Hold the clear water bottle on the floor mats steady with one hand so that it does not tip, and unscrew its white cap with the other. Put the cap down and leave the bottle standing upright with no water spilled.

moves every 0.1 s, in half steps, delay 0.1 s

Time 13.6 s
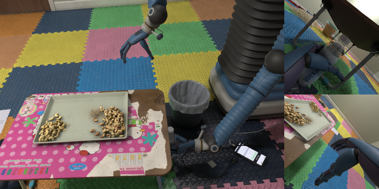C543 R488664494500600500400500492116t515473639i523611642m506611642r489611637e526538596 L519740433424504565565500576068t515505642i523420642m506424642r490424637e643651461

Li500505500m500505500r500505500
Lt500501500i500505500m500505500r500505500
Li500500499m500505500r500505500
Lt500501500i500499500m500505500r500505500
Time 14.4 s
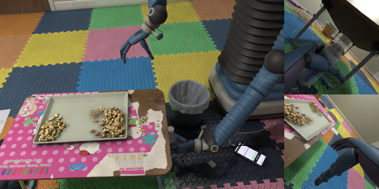C543 R488664494500600500400500492116t515473639i523611642m506611642r489611637e526538596 L519740433424504565565500576062t515508641i523423642m506437642r490432638e643651460

Lm500505500
Lm500505500
Lt500494502i500504499m500501499r500501500
Lt501480505i499511498m500504498r500503499
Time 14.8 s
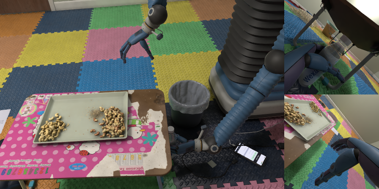C543 R488664494500600500400500492116t515473639i523611642m506611642r489611637e526538596 L519740433424504565565500576059t515507641i523425642m506441642r490432638e643651460

Lt501468505i499517496m500507496r500504499
Lt501469503i499516495m500510495r500506498
Lt500472501i499517496m500514495r500506498
L500494500r500505499
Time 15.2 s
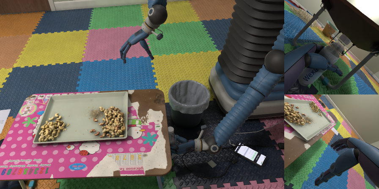C543 R488664494500600500400500492116t515473639i523611642m506611642r489611637e526538596 L519740433424504565565500576031t515486646i522435639m506446639r490437636e643651461

Lt499480500i499511499m500510498r500504500
Lr500504500
hold
Lr500505499
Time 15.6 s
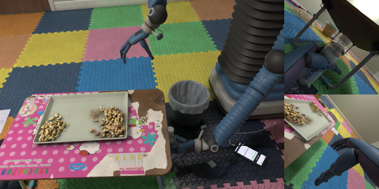C543 R488663494500600500400500492116t515473639i523611642m506611642r489611637e526538596 L519740433424504565565500576026t514484647i522437640m506448641r490439636e643651461

hold
hold
hold
hold
